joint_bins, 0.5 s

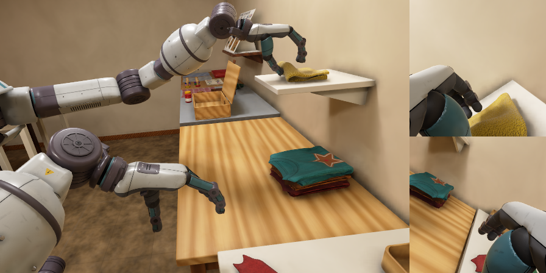R joints 107 58 -69 131 35 -78 72, 723 -173 137, 31 5 -95, 95 -1 31, 119, tips 21 -14 152, 30 130 153, 6 131 154. L joints 122 27 -54 66 40 -62 30, 1088 189 380, 47 -2 -88, -88 3 -48, 52, tips 21 -22 153, 30 -95 155, 6 -94 155. Torso joints 289. Base. Camera 753 -588 493, 5 92 -40, 99 -9 -7

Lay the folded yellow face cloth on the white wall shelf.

128 128 128 128 128 128 128 255 128 128 128 128 128 128 128 128 128 127 132 129 137 129 120 130 159 128 133 128 128 122 128 128 122 128 128 128 128 128
